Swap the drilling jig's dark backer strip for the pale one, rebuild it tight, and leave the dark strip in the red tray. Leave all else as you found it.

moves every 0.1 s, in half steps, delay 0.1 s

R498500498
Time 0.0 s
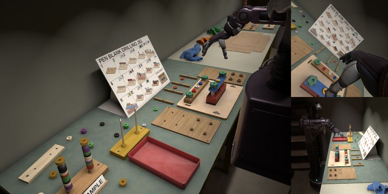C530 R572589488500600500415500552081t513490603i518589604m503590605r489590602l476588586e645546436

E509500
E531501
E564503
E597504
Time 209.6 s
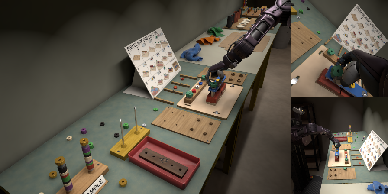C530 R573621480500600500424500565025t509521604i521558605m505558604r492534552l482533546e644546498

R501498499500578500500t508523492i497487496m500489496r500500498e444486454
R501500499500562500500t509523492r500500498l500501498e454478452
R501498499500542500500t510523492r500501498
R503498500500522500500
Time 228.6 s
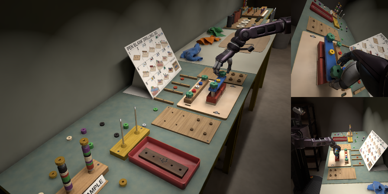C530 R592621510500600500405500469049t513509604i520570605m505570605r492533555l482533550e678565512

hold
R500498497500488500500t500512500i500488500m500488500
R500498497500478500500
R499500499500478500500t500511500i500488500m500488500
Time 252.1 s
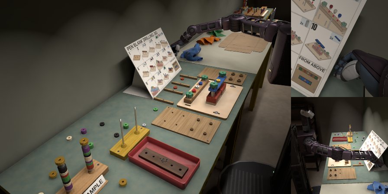C530 R540631601484594469412500547004t513531605i520548605m505548605r492534555l482533550e629576581

R486498469
R482498464
R477498457
R475498452
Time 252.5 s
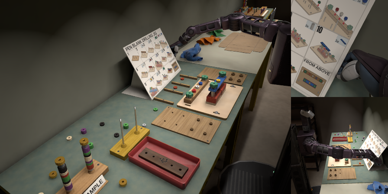C530 R536631595484594469412500547004t512531605i520548605m505548605r492534555l482533550e627574580

R478498453t501499499
R478498453
R479498457
R482498464
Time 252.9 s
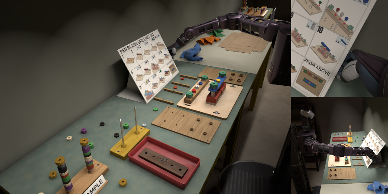C530 R532631586484594469412500547004t512531604i520548605m505548605r492534555l482533550e623572578

R487498473t502500500e486488490
R494498485
R499498492t502501501
hold
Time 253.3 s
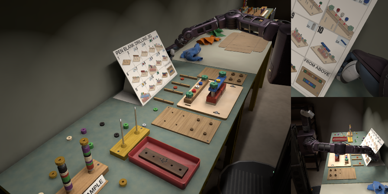C530 R529631581484594469412500547005t512530604i520548605m505548605r492534555l482533550e620570576

R501498497
hold
hold
R496498491
R493498481
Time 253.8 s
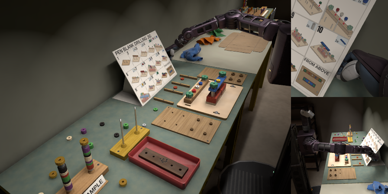C530 R529631581484594469412500547004t513531605i520548605m505548605r492534555l482533550e620570576

R486498469
R480498458
R478498455
R478498455e478504487
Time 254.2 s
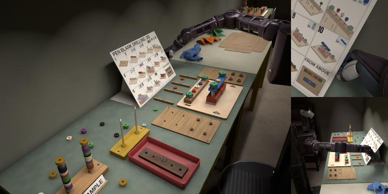C530 R526631576484594469412500547004t513531605i520548605m505548605r492534555l482533550e618569575

R478498455e480504486
R478500455e474500482
R476498454
R476498454
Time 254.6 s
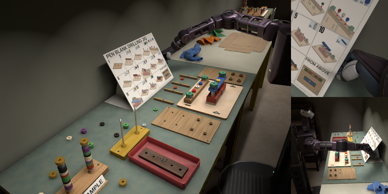C530 R522631568484594469412500547004t513531605i520548605m505548605r492534555l482533550e613569571

R478498455t500500499
R480498458
R482498464
R487498473t501500500
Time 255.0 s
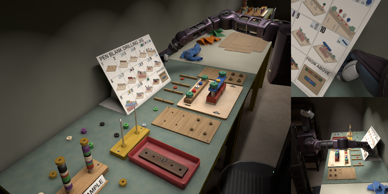C530 R517631559484594469412500547004t512531604i520548605m505548605r492534555l482533550e608568567

hold
hold
hold
R505498502t501493500i500507500m500507500
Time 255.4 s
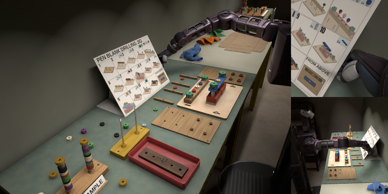C530 R515631556484594469412500547004t512531604i520548605m505548605r492534555l482533550e606568565

R510498509t502478500i500519500m500519500
R521494522t501475500i500521500m500521500
R534492532502500499500t500484500
R552484540504500499500t499494500i500507500m500507500
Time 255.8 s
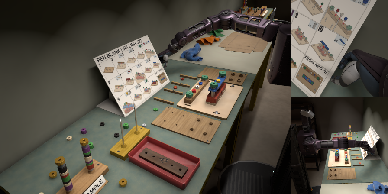C530 R516631557484594469412500547029t514518605i520560605m505560605r492534555l482533550e608568567

R565476542507502497500
R579466534509504495500e574482547
R583460522510504492500e578482543
R585454508512504491500
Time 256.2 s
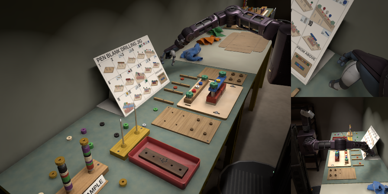C530 R529626566485595474412500548050t513508604i520570605m505570605r492534555l482533550e620564575

R586450495512504493500
R584448485514506492500
R583448477514506491500
R577448473512504491500
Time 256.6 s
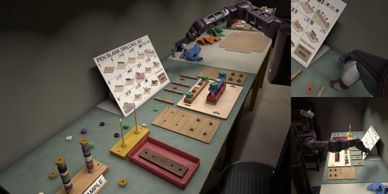C530 R546617567489598482414499551050t513508604i520570605m505570605r492534555l482533550e635558581

R572450470512504491500
R560458473510502492500e536472499
R548466475506502493500
R531476482504502494500
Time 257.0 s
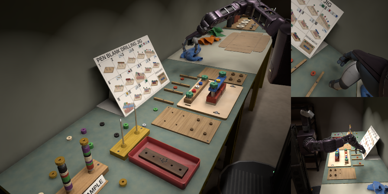C530 R560607563493599490415499553050t513508604i520570605m505570605r492534555l482533550e645553582

R518484487
R508492493
hold
hold
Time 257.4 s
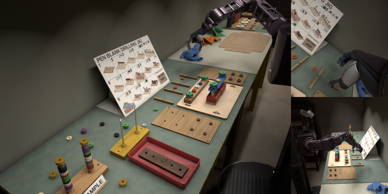C530 R565604560495600492416500554050t513508604i520570605m505571605r492534555l482533550e647551582

hold
hold
hold
R499500496
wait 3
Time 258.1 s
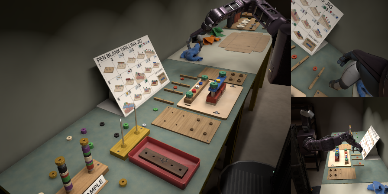C530 R565604560495600492416500554050t513508604i520570605m505571605r492534555l482533550e647551582

hold
hold
hold
hold
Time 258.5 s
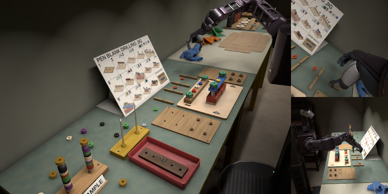C530 R565604560495600492416500554050t513508604i520570605m505571605r492534555l482533550e647551582

hold
hold
hold
hold
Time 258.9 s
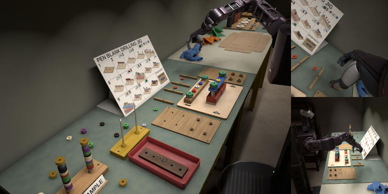C530 R565604560495600492416500554050t513508604i520570605m505570605r492534555l482533550e647551582

done
